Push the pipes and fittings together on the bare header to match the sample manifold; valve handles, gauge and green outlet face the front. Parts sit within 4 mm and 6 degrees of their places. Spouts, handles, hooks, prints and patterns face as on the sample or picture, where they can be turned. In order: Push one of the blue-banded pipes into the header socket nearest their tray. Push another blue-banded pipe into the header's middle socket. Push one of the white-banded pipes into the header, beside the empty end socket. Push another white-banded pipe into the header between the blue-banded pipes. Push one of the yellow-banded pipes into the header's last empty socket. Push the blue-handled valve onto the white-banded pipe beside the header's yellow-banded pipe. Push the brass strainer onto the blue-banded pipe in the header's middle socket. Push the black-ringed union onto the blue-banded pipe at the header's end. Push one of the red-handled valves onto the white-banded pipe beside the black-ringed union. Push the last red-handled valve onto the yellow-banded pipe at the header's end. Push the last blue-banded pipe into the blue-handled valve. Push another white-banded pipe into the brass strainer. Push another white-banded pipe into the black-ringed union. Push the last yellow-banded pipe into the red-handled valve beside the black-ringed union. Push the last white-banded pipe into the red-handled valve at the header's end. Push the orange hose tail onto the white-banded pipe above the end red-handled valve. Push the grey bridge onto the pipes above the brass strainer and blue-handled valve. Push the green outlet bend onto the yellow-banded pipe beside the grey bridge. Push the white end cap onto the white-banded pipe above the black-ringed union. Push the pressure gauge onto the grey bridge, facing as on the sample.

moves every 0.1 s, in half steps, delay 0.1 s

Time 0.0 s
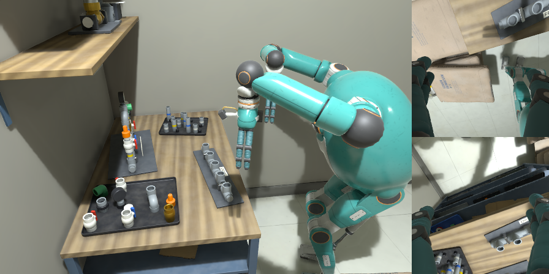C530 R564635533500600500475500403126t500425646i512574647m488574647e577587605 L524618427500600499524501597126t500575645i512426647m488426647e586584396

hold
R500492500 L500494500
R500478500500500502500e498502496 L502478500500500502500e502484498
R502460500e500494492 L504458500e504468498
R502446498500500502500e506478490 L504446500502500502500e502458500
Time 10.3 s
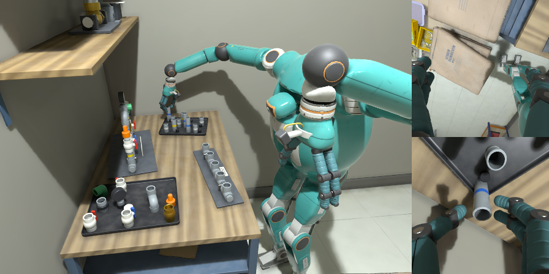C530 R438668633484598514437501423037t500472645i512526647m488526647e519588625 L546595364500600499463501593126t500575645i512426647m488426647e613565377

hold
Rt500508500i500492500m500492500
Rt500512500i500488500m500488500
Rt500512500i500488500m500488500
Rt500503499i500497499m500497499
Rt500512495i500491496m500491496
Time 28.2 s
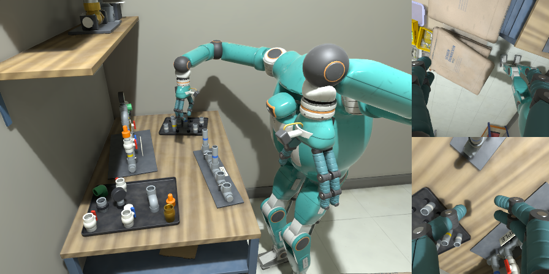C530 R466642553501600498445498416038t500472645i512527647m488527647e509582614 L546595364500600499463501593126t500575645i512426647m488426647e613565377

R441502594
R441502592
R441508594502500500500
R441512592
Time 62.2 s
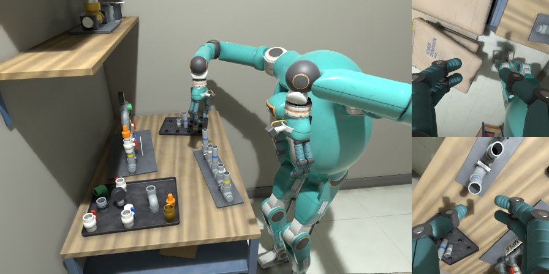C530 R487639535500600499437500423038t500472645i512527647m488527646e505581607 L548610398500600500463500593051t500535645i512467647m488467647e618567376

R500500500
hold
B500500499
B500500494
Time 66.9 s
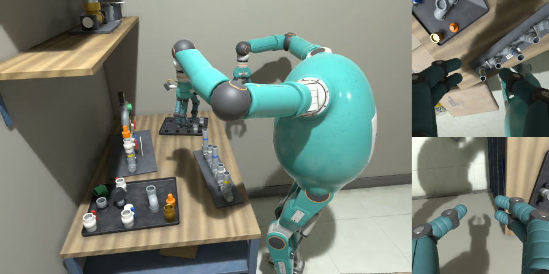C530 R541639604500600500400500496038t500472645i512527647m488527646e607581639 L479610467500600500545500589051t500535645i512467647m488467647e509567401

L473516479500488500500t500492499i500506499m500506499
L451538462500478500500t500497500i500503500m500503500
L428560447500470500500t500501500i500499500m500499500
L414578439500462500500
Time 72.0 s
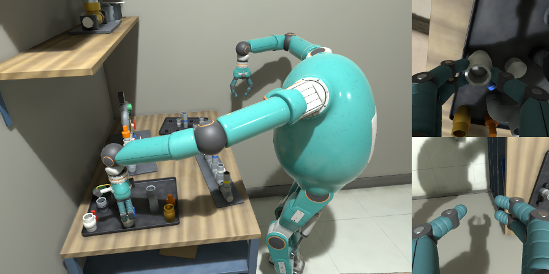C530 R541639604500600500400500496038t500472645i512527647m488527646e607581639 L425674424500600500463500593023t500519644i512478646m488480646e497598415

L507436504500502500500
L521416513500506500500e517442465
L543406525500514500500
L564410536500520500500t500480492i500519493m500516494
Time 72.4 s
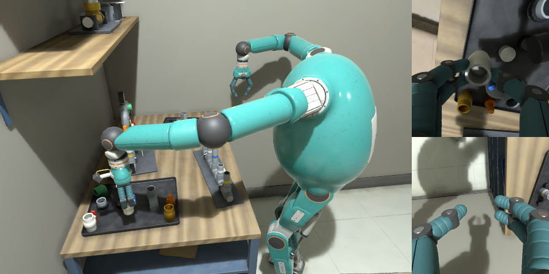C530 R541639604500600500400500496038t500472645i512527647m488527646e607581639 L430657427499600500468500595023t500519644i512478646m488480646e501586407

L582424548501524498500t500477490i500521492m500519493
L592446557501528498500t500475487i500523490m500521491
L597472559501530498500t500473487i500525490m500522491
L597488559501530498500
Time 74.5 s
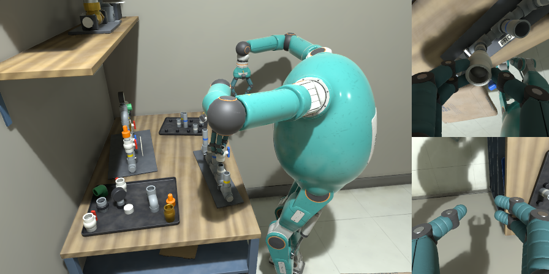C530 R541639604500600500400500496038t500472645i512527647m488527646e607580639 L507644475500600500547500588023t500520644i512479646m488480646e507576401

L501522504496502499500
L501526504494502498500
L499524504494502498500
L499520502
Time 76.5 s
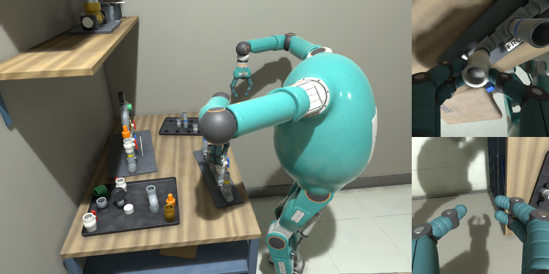C530 R541639604500600500400500496038t500472645i512527647m488527646e607581639 L507657476499600492549507587022t500516642i512476646m488478646e501586407

L502512507493500502500
hold
hold
hold
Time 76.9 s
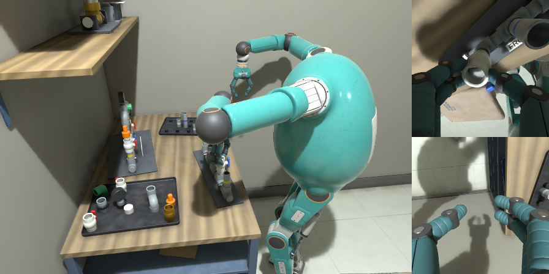C530 R541639604500600500400500496038t500472645i512527647m488527646e607580639 L508657476497599489549511587022t500516642i512476646m488478646e499587410

L500508500501500498500t500488495i500514496m500513496
L499506502t500499500i500501500m500501500
L499504502t500501500i500499500m500499500
L499502502t500503500i500498500m500498500
Lt500504500i500497500m500497500
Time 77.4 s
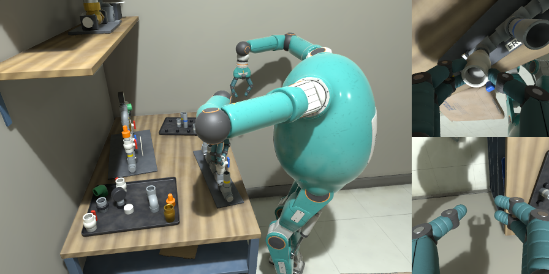C530 R541639604500600500400500496038t500472645i512527647m488527646e607580639 L508657477498599489549511587026t500518642i512473646m488475646e498587411

L500500500t500510501i500494500m500493500
L500488500t500511502i500493500m500492500
L497476497t500510502i500497500m500495500
L486462485t500506502
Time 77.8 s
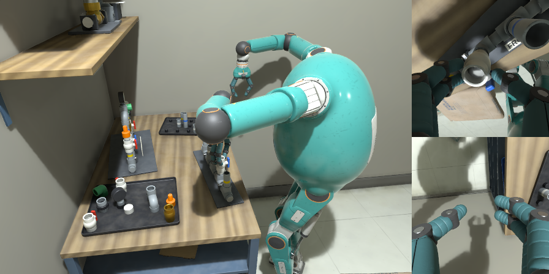C530 R541639604500600500400500496038t500472645i512527647m488527646e607580639 L508655477498599489549510587042t500528643i512468646m488469646e499586410

L471454470502498499500t500504502
L450466451505498497500
L434486434504498499500
L426496426504498499500
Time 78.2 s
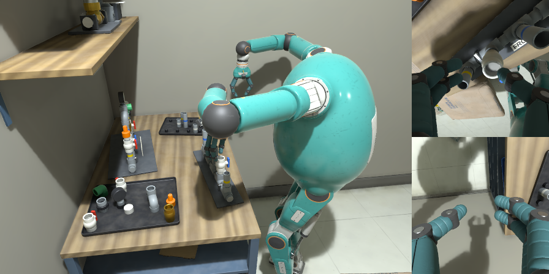C530 R541639604500600500400500496038t500472645i512527647m488527646e607580639 L499648468499600491548508587048t500533646i512468646m488468646e508576399

L421502422506498500500
L419512421506498500500
L422524420506498500500
L422544420506498502500
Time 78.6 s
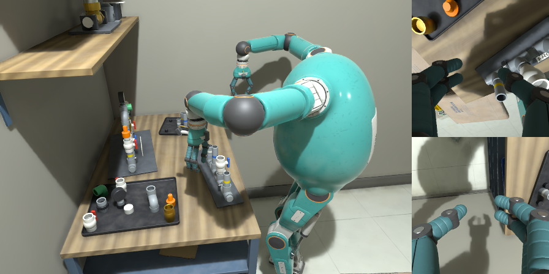C530 R541639604500600500400500496038t500472645i512527647m488527646e607580639 L482649451500600495547504588048t500533646i512468646m488468646e518571391

L423564423504498501500
L428572428504498501500
Re498500499 L436572437504498501500e483524507
L453554455
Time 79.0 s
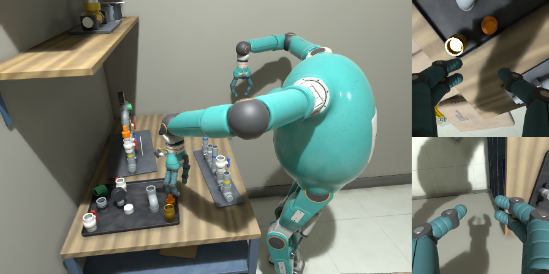C530 R541639604500600500400500496038t500472645i512527647m488527646e607580639 L464664433500600500545500589048t500533646i512468646m488468646e517575391

L472532475502500501500
L489516486
hold
hold
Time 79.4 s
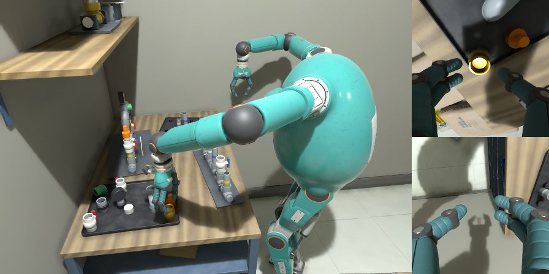C530 R541639604500600500400500496038t500472645i512527647m488527646e607580639 L461669429500600501545499589048t500533646i512468646m488468646e516577392

hold
L499516502
L498532501498500501500
L498534501
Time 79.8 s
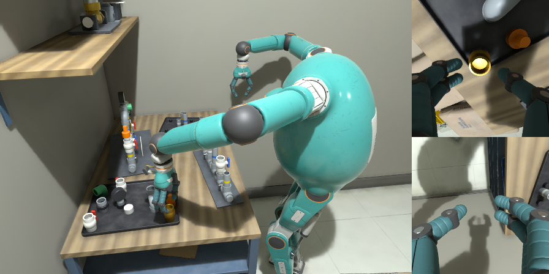C530 R541639604500600500400500496038t500472645i512527647m488527646e607580639 L460672429500600500545500589048t500533646i512468646m488468646e515579392

L500526500
L500514500
hold
hold
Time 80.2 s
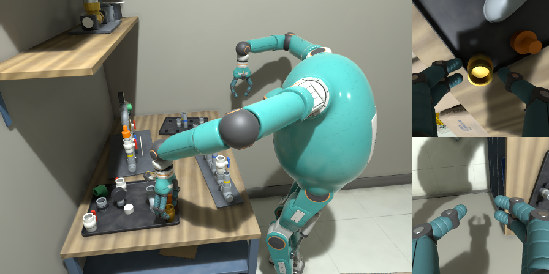C530 R541639604500600500400500496038t500472645i512527647m488527646e607580639 L460675429500600499545501589048t500533646i512468646m488468646e514581393

hold
Lt500491500i500508501m500508501
Lt500488500i500511501m500511501
Lt500488500i500512500m500512500
Lt500498499i500502499m500502499
Lt500492497i500506498m500506498
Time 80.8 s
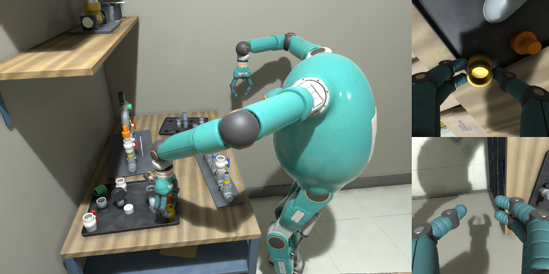C530 R541639604500600500400500496038t500472645i512527647m488527646e607580639 L460675429500600500545501589028t500523646i512478647m488478647e514581393

Lt500480492i500514495m500514495
Lt500470485i500523491m500523491
Lt500471485i500524490m500523490
Li500525490m500525490
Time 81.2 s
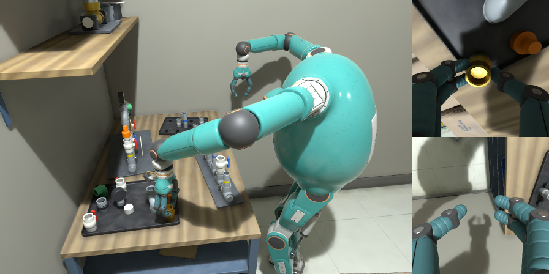C530 R541639604500600500400500496038t500472645i512527647m488527646e607580639 L460676429500600499545501589023t500519644i512478646m488479646e514581393

Li500526490
hold
hold
hold
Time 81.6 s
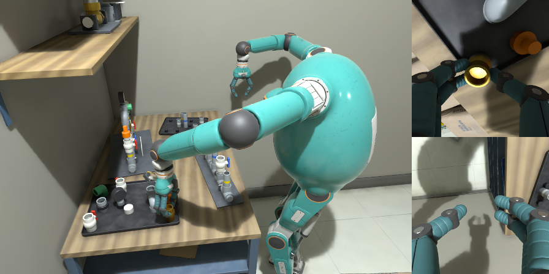C530 R541639604500600500400500496038t500472645i512527647m488527646e607580639 L460675429500600499545501589023t500518644i512478646m488479646e514581393

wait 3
L500494500
L500484500
L500462500t500473487i500526489m500526489
L502438501
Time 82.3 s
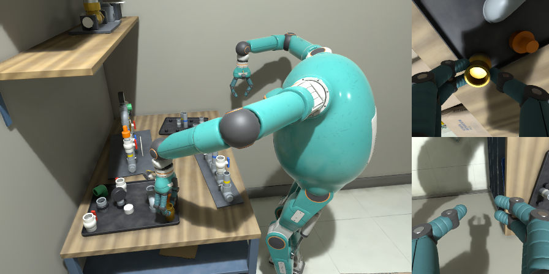C530 R541639604500600500400500496038t500472645i512527647m488527646e607580639 L460672429500600499545501589023t500518644i512478646m488479646e515579392

L507418511
L517408526
L530402547
L544402568501502498500
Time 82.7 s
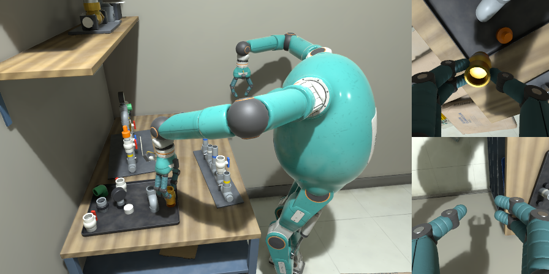C530 R541639604500600500400500496038t500472645i512527647m488527646e607580639 L464652435499600499545501589023t500518644i512478646m488479646e519571391

L552410583
L557424588
L560446593
L558470591
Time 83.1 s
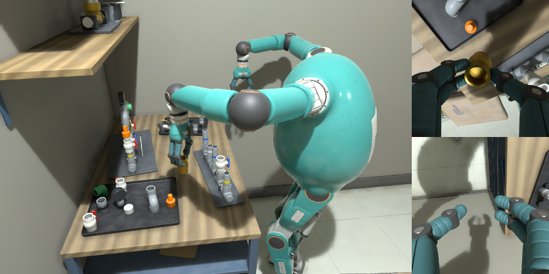C530 R541639604500600500400500496038t500472645i512527647m488527646e607580639 L476636454499600499545501589023t500518644i512478646m488479646e517569393

L558486591
L558496591e449522545
L558500593t500474488e443520556
L558500591498500499500
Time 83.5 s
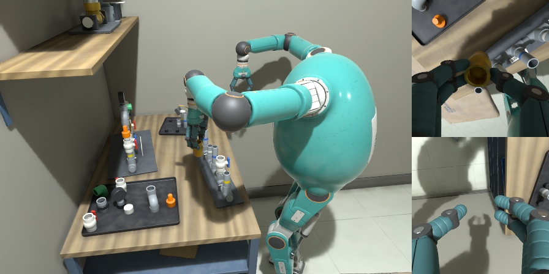C530 R541639604500600500400500496038t500472645i512527647m488527646e607581639 L491634477499600499545501589023t500519644i512478646m488479646e506573402

L556500586
L551502580
L542510563
L527516542
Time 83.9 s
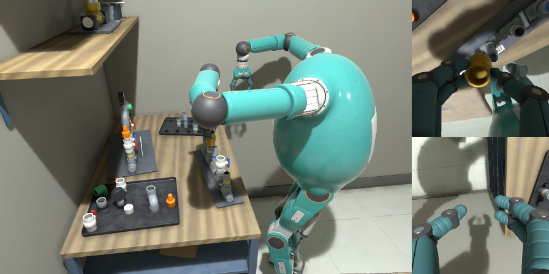C530 R541639604500600500400500496038t500472645i512527647m488527646e607580639 L500635491499600499545501589023t500519644i512478646m488479646e495579418

L515514521
L506506508
hold
L500500500
hold
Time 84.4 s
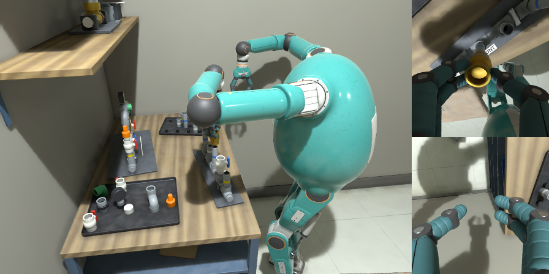C530 R541639604500600500400500496038t500472645i512527647m488527646e607581639 L502637494500600499545501589023t500519644i512478646m488479646e493581421

L500506500498500501500
L499516502491500503500
L501520502491500503500
L501516502t500474488i500527488m500526488
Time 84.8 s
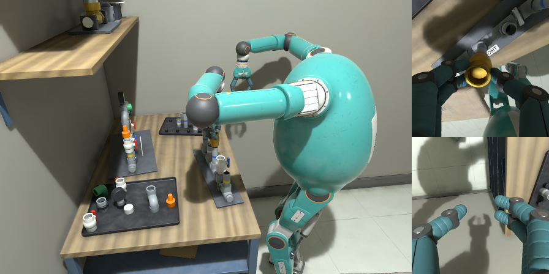C530 R541639604500600500400500496038t500472645i512527647m488527646e607581639 L502641495498600495545506589023t500519644i512478646m488479646e492582424

L500514500
L501514498498500499500
L501514498
L500516500500500500500
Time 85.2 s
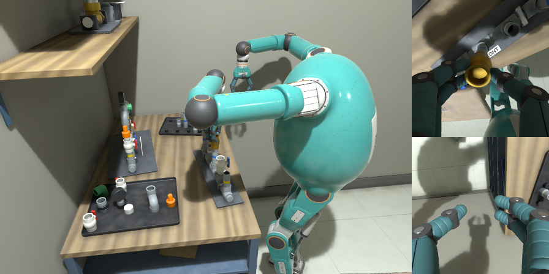C530 R541639604500600500400500496038t500472645i512527647m488527646e607580639 L502643495498600494545506589023t500519644i512479646m488479646e491584425

L500520500
L501522498
L501524498
L501524498
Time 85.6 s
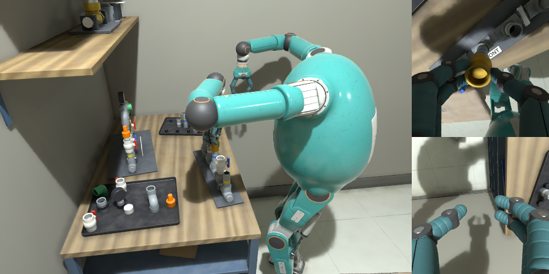C530 R541639604500600500400500496038t500472645i512527647m488527646e607580639 L502645495497600494545506589023t500519644i512479646m488479646e491585425

L502530499t500471485i500524490m500524490
L501534496
L501532496
hold
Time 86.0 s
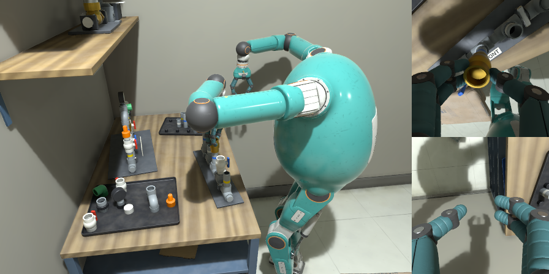C530 R541639604500600500400500496038t500472645i512527647m488527646e607581639 L502647495497600494545507589023t500517643i512477646m488478646e491587425

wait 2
L501516496t500486495i500514496m500513496
L501510498t500501500i500501500m500501500
L499506498t500502500i500499500m500499500
L499502498t500503500i500497500m500497500
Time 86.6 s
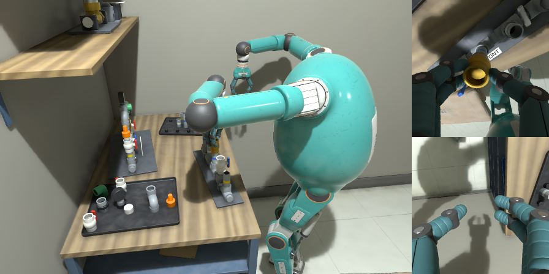C530 R541639604500600500400500496038t500472645i512527647m488527646e607581639 L502647495497600494545507589025t500518643i512476646m488477646e491587425

L500502500t500503500i500496500m500496500
L498500499t500509501i500492500m500492500
L490492499t500512502m500494500e503488497
L479482500502500499500t500510502i500496500e505482491
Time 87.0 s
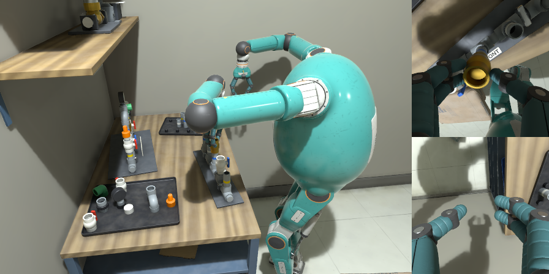C530 R541639604500600500400500496038t500472645i512527647m488527646e607580639 L501647495498600494545506589037t500525643i512470646m488471646e491586425

L461470499505500497500
L442464497505500497500t500502501
L434470499505500497500
L435484499505500497500
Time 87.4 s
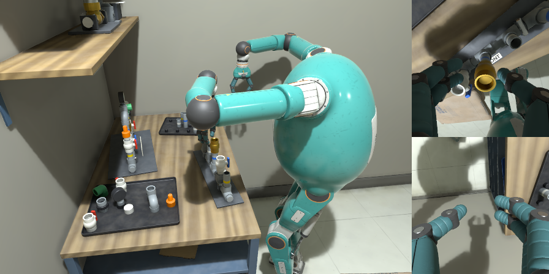C530 R541639604500600500400500496038t500472645i512527647m488527646e607580639 L492640494499600497545503589047t500533645i512468646m488469646e493582422

L452494498504500499500
L471500498
L487502500502500501500
hold
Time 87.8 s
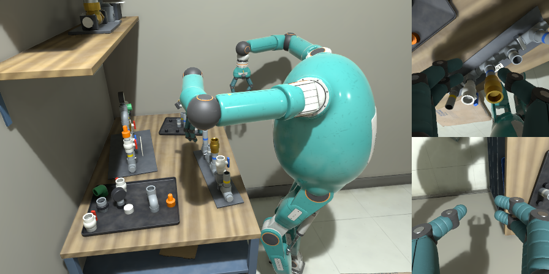C530 R541639604500600500400500496038t500472645i512527647m488527646e607580639 L483639494500600500545500589047t500533645i512468646m488469646e493582421

L500500500
hold
B500500499
B500500491
B499500476
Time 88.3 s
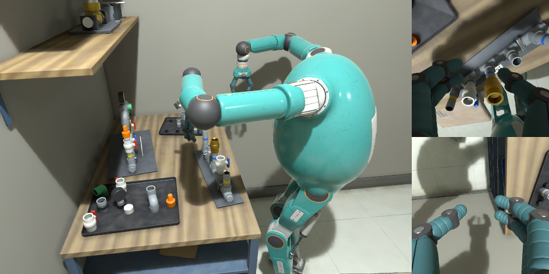C530 R542639605500600500400500497038t500472645i512527647m488527646e608580639 L482639495500600500546500589047t500533645i512468646m488468646e492582422

B499500459
B498499445
B498499437
B498500434
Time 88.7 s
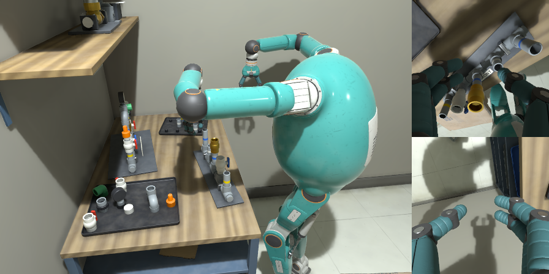C530 R559639613500600500401500513038t500472645i512527647m488527646e630580636 L483639514500600500559500581047t500533645i512468646m488468646e482582439

B498500437
B499500443
B499500455
B499500470
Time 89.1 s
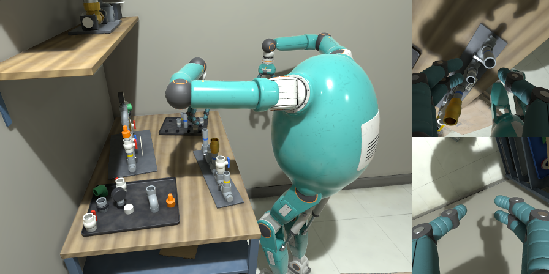C530 R579639618500600500404500529038t500472645i512527647m488527646e653580629 L487639533500600500572500569047t500533645i512468646m488468646e473582461

B500499487
hold
hold
hold
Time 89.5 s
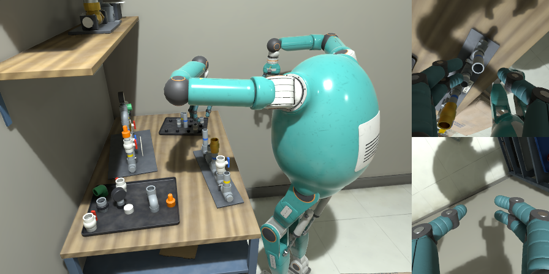C530 R582639619500600500405500532038t500472645i512527647m488527646e656580628 L488639536500600500574500568047t500533645i512468646m488468646e472582464

hold
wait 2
E500499
E503492
E508482
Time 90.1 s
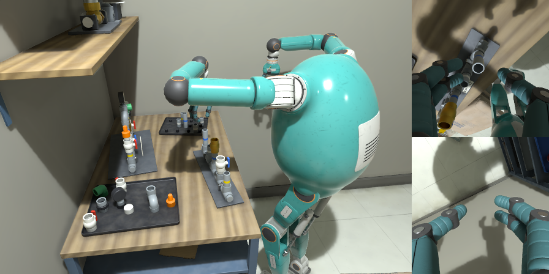C530 R582639619500600500405500532038t500472645i512527647m488527646e656580628 L488639536500600500574500568047t500533645i512468646m488468646e472582464

E509479
hold
hold
hold
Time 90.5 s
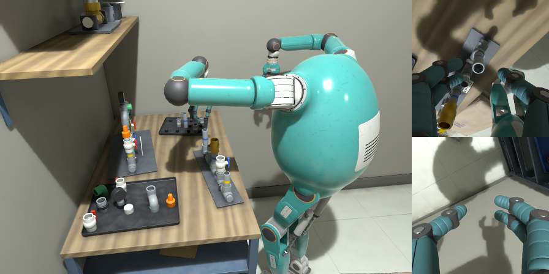C530 R582639619500600500405500532038t500472645i512527647m488527646e656580628 L488639536500600500574500568047t500533645i512468646m488468646e472582464

hold
hold
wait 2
L490500490500496500500t500504500i500496500m500496500
L477500477502490502500
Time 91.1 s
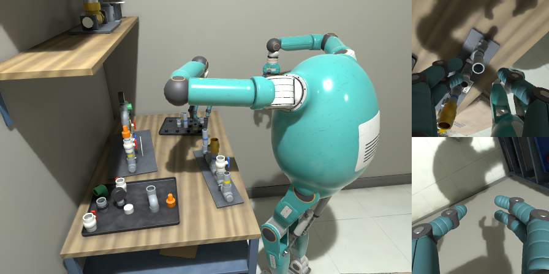C530 R582639619500600500405500532038t500472645i512527647m488527646e656580628 L487639535500600500572500569051t500534645i512466646m488467646e472582463

L458500455504484504500
L440500436504476506500
L427500425506470506500t500501500
L421500421506468506500
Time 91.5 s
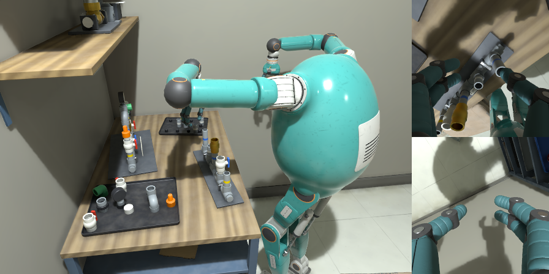C530 R582639618500600500405500532038t500472645i512527647m488527646e656580628 L475639523496600503560500580055t500537645i512464646m488465646e476578447

L419500419504468508500
L421500419504470508500
L419502417504468508500
L419502417502468508500
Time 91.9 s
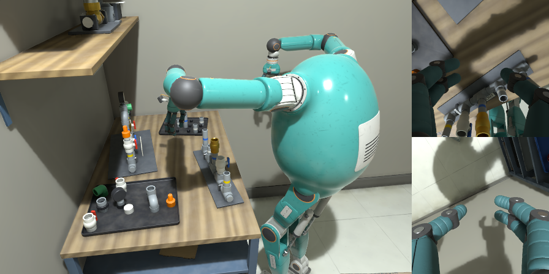C530 R582639619500600500405500532038t500472645i512527647m488527646e656580628 L457639505490599505539499592055t500537645i512464646m488465646e483571431

L419500419502468510500
L421500419502468510500
L421500417500468510500
L421502419500468510500
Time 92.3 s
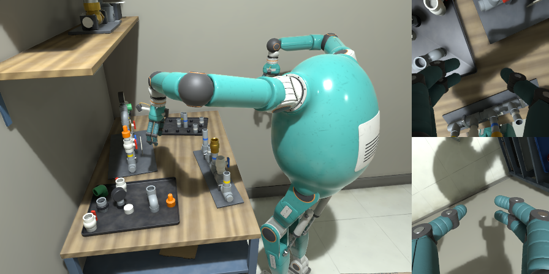C530 R582639619500600500405500532038t500472645i512527647m488527646e656580628 L440639486482598503516500599055t500537645i512464646m488465646e489566423

L419502419500468510500
L419504419500468508500
L421514419498468508500
L421532419498468510500
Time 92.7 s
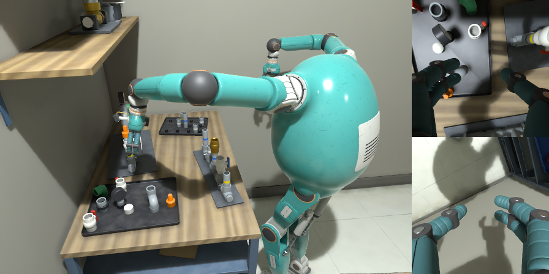C530 R582639619500600500405500532038t500472645i512527647m488527646e656580628 L422641468476597498491500600055t500537645i512464646m488465646e490566422

L419556421498468510500
L419574421496468510500
L425582425496470510500e469548527
L436576434496474508500
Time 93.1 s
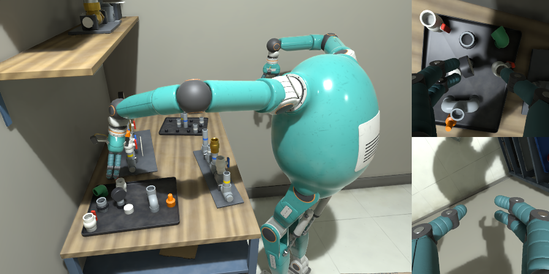C530 R582639619500600500405500532038t500472645i512527647m488527646e656581628 L404655450471595490468500595055t500537645i512464646m488465646e485575426

L452556456498482506500
L471532471498488506500
L488516486
L496506498
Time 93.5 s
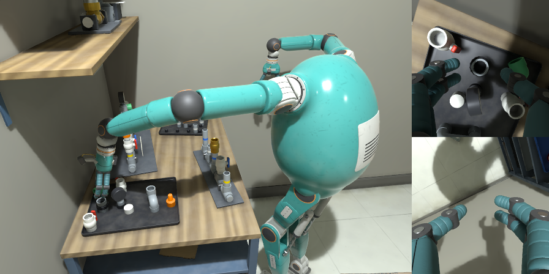C530 R582639618500600500405500532038t500472645i512527647m488527646e656581628 L397664443469594486459500591055t500537645i512464646m488465646e482582430

hold
hold
L502522502
L504544504500498500500
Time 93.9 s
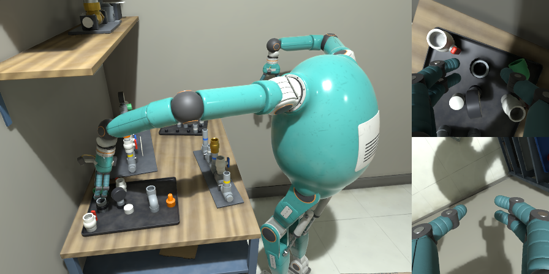C530 R582639619500600500405500532038t500472645i512527647m488527646e656581628 L397667443469594486459500591055t500537645i512464646m488465646e481583430

L504552504
L502546504
L502542504
L500536500
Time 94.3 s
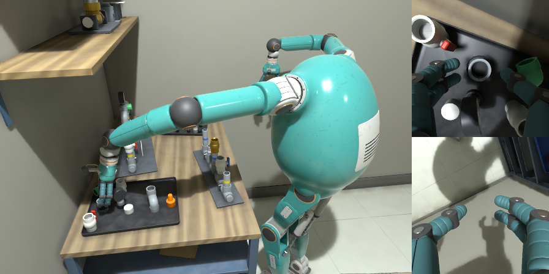C530 R582639618500600500405500532038t500472645i512527647m488527646e656581628 L398676443469594486458500591055t500537645i512464646m488465646e480588432

L500530500
L500524500
L500514500
hold
